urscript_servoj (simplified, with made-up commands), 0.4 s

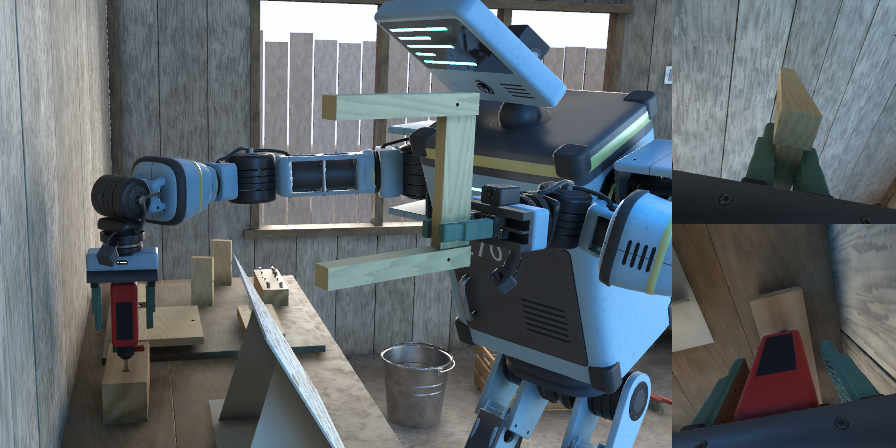R joints 109 37 -85 55 -94 91 137, 638 -365 957, 0 0 -100, 87 -50 0, 70. L joints 99 62 -68 137 6 -69 -102, 550 231 1208, 100 -10 2, 10 100 0, 15. Torso joints 442. Base. Camera 1246 828 1405, -65 -73 -21, -75 66 2
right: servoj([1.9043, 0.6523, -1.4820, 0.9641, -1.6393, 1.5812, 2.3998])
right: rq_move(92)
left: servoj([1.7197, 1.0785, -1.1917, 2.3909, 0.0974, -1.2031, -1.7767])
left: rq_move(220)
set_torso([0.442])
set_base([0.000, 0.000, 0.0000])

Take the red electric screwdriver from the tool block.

right: servoj([1.9040, 0.6517, -1.4822, 0.9629, -1.6393, 1.5811, 2.3993])
right: rq_move(192)
left: servoj([1.7185, 1.0785, -1.1916, 2.3914, 0.0935, -1.2027, -1.7754])
left: rq_move(254)
set_base([0.000, 0.000, -0.0001])
